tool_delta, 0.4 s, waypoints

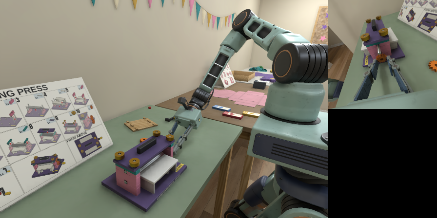R 35 360 615, -48 50 -72, -83 0 56, 31. Base. Camera 1203, 1 33 95, 100 -3 0

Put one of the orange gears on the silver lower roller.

R508500513500500500469 B500500500
